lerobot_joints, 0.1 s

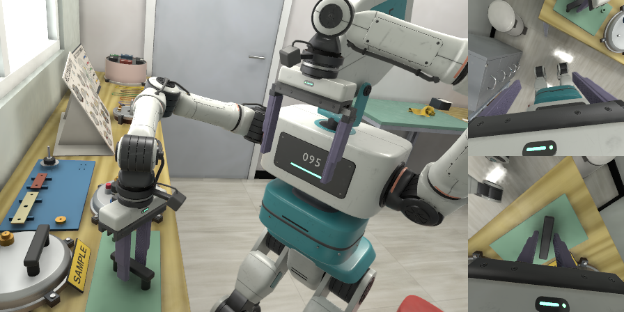R joints 106 26 -104 78 -74 86 128, 535 -140 838, 0 0 -100, 98 22 0, 37. L joints 151 17 -102 90 -32 99 -109, 303 36 1103, 0 0 -100, 0 -100 0, 128. Torso joints 210. Base. Camera 839 305 1360, -72 -56 -42, -66 73 16
{"right_j1.pos": 106.2, "right_j2.pos": 25.7, "right_j3.pos": -104.2, "right_j4.pos": 78.3, "right_j5.pos": -74.5, "right_j6.pos": 86.1, "right_j7.pos": 127.9, "right_grip.pos": 29, "left_j1.pos": 151.5, "left_j2.pos": 16.6, "left_j3.pos": -101.9, "left_j4.pos": 89.5, "left_j5.pos": -31.7, "left_j6.pos": 98.8, "left_j7.pos": -108.8, "left_grip.pos": 100, "t1.pos": 210.0, "forward.pos": 0.0, "left.pos": 0.0, "turn_left.pos": 0.0}

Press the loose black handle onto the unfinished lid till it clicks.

{"right_j1.pos": 106.3, "right_j2.pos": 25.7, "right_j3.pos": -104.2, "right_j4.pos": 78.3, "right_j5.pos": -74.4, "right_j6.pos": 86.2, "right_j7.pos": 127.8, "right_grip.pos": 3, "left_j1.pos": 151.5, "left_j2.pos": 16.6, "left_j3.pos": -101.9, "left_j4.pos": 89.5, "left_j5.pos": -31.7, "left_j6.pos": 98.8, "left_j7.pos": -108.8, "left_grip.pos": 100, "t1.pos": 210.1, "forward.pos": -0.1, "left.pos": 0.0, "turn_left.pos": 0.0}
